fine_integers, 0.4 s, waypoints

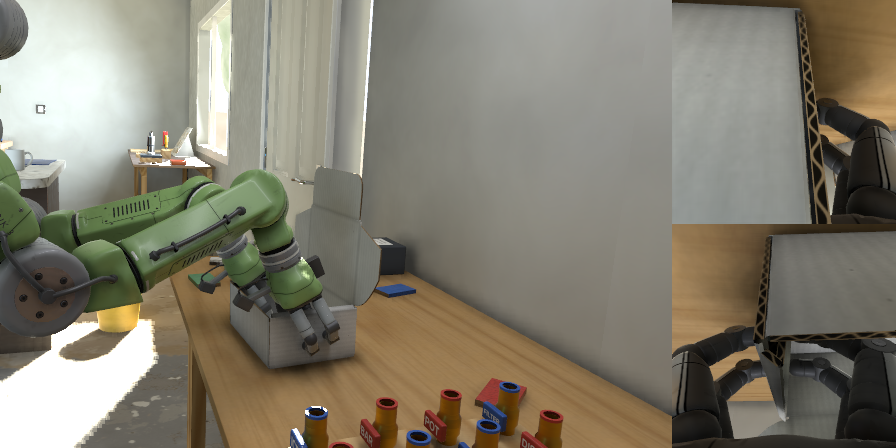R 550 -65 30, 41 3 -91, -4 100 1, 12, tips 18 -15 126, 18 13 126, -18 11 127, -18 -14 128. L 550 140 18, 56 3 -83, -5 100 0, 5, tips 19 11 129, 18 -9 128, -18 -10 129, -18 11 129. Base. Camera 213 -852 372, 41 90 -17, 91 -40 6
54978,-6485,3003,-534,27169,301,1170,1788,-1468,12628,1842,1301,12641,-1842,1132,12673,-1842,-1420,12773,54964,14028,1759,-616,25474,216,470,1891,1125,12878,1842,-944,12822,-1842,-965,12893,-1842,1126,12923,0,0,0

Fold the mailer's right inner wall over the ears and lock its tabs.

55214,-6635,2744,-513,26441,121,20,1890,-1143,12603,1842,347,12140,-1842,382,12199,-1842,-207,12021,54950,14068,929,-644,25254,212,0,1849,130,12226,1742,606,11773,-1892,684,11744,-1842,-674,11726,0,1,-1
